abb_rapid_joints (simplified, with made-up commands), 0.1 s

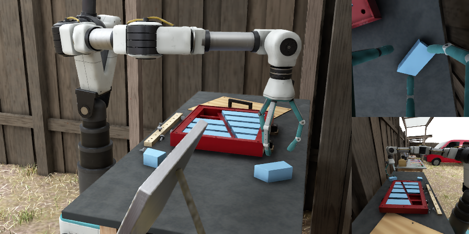R joints 100 29 -97 59 97 -88 74, 758 -270 84, -1 1 -100, 72 -70 -1, 71, tips 0 -42 200, 36 21 199, -36 21 199. Torso joints 288. Base. Camera 883 -1421 521, -33 90 -30, 94 35 0
MoveAbsJ [100.4,28.7,-97.3,58.7,96.7,-88.5,73.9], v10, fine, tool0;
g_MoveTo 71.3;
Set_thumb [0.0,-42.1,199.8];
Set_index [36.4,21.0,199.4];
Set_middle [-36.3,21.2,199.2];
Set_torso [288.3];
Set_base [0.0,0.0,0.0];

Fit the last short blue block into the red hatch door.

MoveAbsJ [99.0,26.9,-97.2,50.7,95.9,-88.2,74.2], v400, fine, tool0;
g_MoveTo 71.7;
Set_thumb [0.0,-42.6,200.0];
Set_index [35.9,20.9,199.5];
Set_middle [-35.9,20.9,199.8];
Set_base [0.0,-0.1,0.0];
